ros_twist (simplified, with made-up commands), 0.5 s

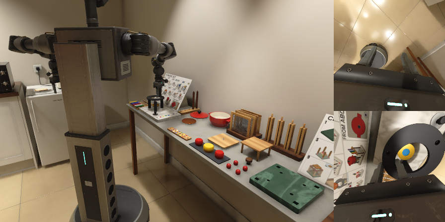R 619 -197 134, 0 0 -100, -97 23 0, 33. L 342 560 192, 0 0 -100, 96 -28 0, 68. Base. Camera -1002 -681 587, 91 23 -33, 25 -97 0

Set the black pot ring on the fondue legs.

right_twist: {linear: {x: 0.000, y: -0.001, z: -0.019}, angular: {x: 0.00, y: -0.02, z: 0.00}}
right_gripper: {position: 0.073}
left_twist: {linear: {x: 0.000, y: 0.000, z: 0.000}, angular: {x: 0.00, y: 0.00, z: 0.00}}
left_gripper: {position: 0.068}
cmd_vel: {linear: {x: 0.000, y: 0.000}, angular: {z: 0.000}}
